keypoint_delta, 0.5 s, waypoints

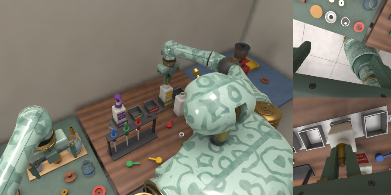R 125 819 946, 0 100 0, 85 0 52, 13. L -274 664 361, 0 100 0, 79 0 61, 110. Base. Camera 993, 1 71 71, 100 -2 0

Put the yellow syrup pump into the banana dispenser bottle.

R500502500465499479533499521 L500500500
